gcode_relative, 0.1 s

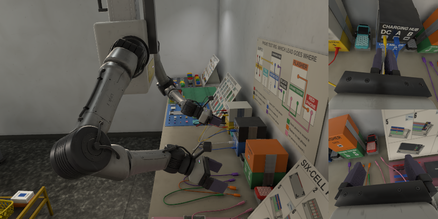R 333 -360 178, 90 0 -44, 0 -100 0, 94. L 409 132 148, 89 -14 -44, -15 -99 1, 11. Base. Camera 218 -995 681, -8 93 -37, 100 6 -6

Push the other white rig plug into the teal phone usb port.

T2 G91 G1 X-1.3 Y12.9 Z-18.8 A0.0 B0.1 C1.6 S0.0
